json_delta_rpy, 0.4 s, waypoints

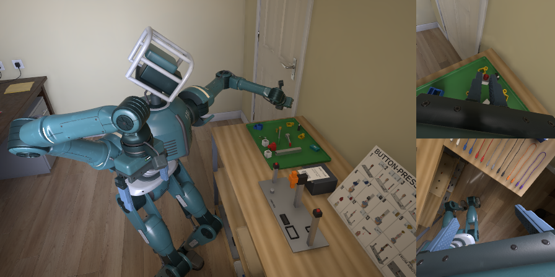R 328 -351 436, 0 0 -100, 0 -100 0, 110. L 293 695 193, -1 79 -61, 100 2 1, 15. Base. Camera 748 -670 916, -49 67 -56, 82 57 -4

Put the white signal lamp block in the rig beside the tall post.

{"right": {"position": {"x": 0.0, "y": 0.0, "z": 0.1}}, "left": {"position": {"x": 71.1, "y": -131.3, "z": 8.8}, "rotation": {"roll": 0.0, "pitch": 0.2, "yaw": -10.2}, "grip": 0.00}}
